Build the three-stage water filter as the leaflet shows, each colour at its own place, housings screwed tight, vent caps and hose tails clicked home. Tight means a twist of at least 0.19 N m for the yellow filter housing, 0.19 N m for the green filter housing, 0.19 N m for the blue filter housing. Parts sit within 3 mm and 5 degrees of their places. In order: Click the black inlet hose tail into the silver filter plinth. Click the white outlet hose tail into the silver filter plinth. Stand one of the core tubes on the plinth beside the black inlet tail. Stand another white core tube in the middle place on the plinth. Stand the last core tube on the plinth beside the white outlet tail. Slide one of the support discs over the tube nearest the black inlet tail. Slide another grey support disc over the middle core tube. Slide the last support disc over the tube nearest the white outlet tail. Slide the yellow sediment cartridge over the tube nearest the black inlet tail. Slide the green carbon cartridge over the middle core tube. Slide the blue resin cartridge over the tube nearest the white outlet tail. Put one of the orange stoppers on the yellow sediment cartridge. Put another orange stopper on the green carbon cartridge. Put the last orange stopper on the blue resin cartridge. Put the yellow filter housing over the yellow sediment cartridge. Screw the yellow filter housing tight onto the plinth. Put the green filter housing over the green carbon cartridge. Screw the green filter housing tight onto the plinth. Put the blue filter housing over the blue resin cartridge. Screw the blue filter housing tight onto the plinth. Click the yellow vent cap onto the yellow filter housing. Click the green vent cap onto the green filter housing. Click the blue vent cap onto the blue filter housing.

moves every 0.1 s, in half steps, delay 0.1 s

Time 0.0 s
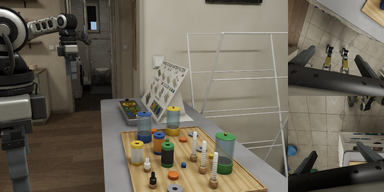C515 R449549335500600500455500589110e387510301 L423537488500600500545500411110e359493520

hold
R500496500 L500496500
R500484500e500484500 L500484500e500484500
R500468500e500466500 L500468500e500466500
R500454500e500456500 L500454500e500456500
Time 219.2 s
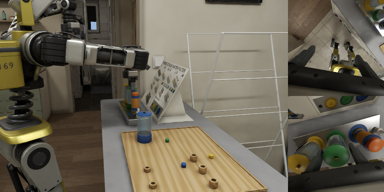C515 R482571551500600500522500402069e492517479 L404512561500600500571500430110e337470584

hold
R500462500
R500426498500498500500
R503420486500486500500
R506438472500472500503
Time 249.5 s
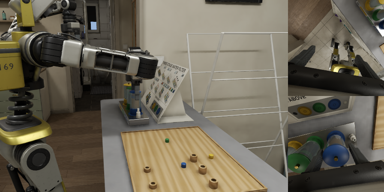C515 R488570529500600500524500403069e499522458 L404512561500600500571500430110e337470584

hold
R500482500
R500464500
R500446500
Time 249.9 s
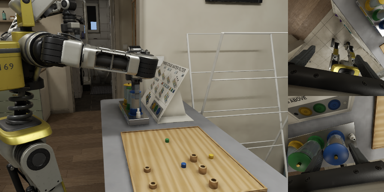C515 R488568529500600500524500403069e499521458 L404512561500600500571500430110e337470584

R502438498
R511442485500502500500
R522456465500504500463
R540478443500506500500
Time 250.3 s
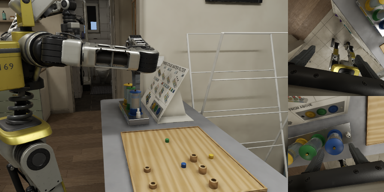C515 R489556527500600500523500403069e500516458 L404512561500600500571500430110e337470584

R551500423500508500500
R556518414500508502500
R558526414500508502500
R558530416498508500500
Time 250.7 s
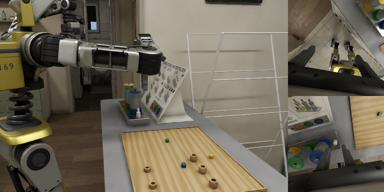C515 R500556510500600500517500402032e502515442 L404512561500600500571500430110e337470584

R558532418498510498500
R556534416500510500500
R556532416500508500500
R558532416500508500500
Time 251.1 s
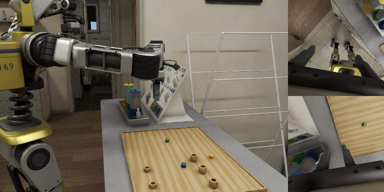C515 R513563492500600500510500401032e499516424 L404512561500600500571500430110e337470584

R558532416500508500500
R556532416500510500500
R556532416500510500500
R556532416500508500500
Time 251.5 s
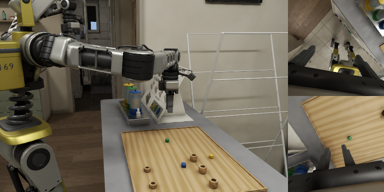C515 R526570474500600500504500400032e495515410 L404512561500600500571500430110e337470584

R556532418500508500500
R556534418498508498500
R558534416498508498500
R558532416500510500500
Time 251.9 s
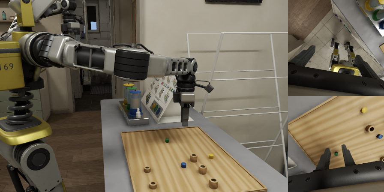C515 R538578455500600500498500400032e491513403 L404512561500600500571500430110e337470584

R556532418500510500500
R554534417500508500500
R551534423500506500500
R540532441
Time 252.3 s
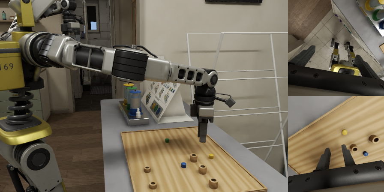C515 R551585437499600500491500400032e490514402 L404512561500600500571500430110e337470584

R527526462
R513514481
R504504494e502494502
hold
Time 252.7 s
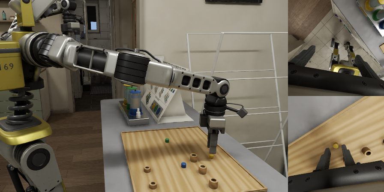C515 R556590430500600500490500400032e491516404 L404512561500600500571500430110e337470584

hold
hold
R500518502
R502536502
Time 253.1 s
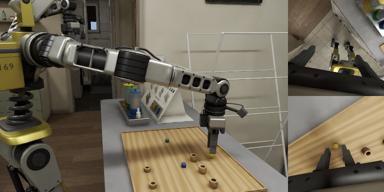C515 R556590430500600500490500400032e491515404 L404512561500600500571500430110e337470584

R500536500
R500524500
R500512500
R500504500
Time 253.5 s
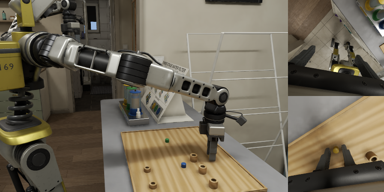C515 R556597430500600500490500400032e492518406 L404512561500600500571500430110e337470584

hold
R500500500500500498468
hold
hold
